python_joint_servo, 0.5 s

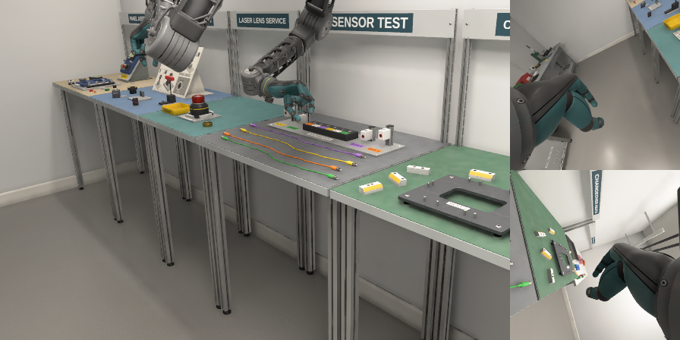R joints 25 28 -89 95 -73 84 33, 44 -7 197, -59 51 -63, -81 -31 50, 14, tips 15 26 125, 15 67 126, 6 44 75, -10 40 66. L joints 26 25 -43 114 10 -88 47, 516 100 352, 0 0 -100, -100 0 0, 15, tips 15 -26 124, 15 -68 126, 6 -44 75, -10 -40 66. Torso joints 674. Base. Camera -573 1277 539, 50 -80 -34, -86 -51 -6
right.servo_j([0.442, 0.487, -1.561, 1.655, -1.271, 1.469, 0.574])
right.gripper.move(0.014)
right.move_thumb(0.015, 0.026, 0.125)
right.move_index(0.015, 0.067, 0.126)
right.move_middle(0.006, 0.044, 0.075)
right.move_ring(-0.010, 0.040, 0.066)
left.servo_j([0.451, 0.441, -0.743, 1.983, 0.179, -1.536, 0.821])
left.gripper.move(0.015)
left.move_thumb(0.015, -0.026, 0.124)
left.move_index(0.015, -0.068, 0.126)
left.move_middle(0.006, -0.044, 0.075)
left.move_ring(-0.010, -0.040, 0.066)
torso.move(0.674)
base.move(0.000, 0.000, 0.000)

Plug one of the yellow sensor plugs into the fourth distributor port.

right.servo_j([0.439, 0.560, -1.735, 1.666, -1.537, 1.560, 0.077])
right.move_index(0.015, 0.068, 0.126)
right.move_ring(-0.010, 0.040, 0.065)
left.move_thumb(0.015, -0.026, 0.125)
left.move_middle(0.006, -0.044, 0.074)
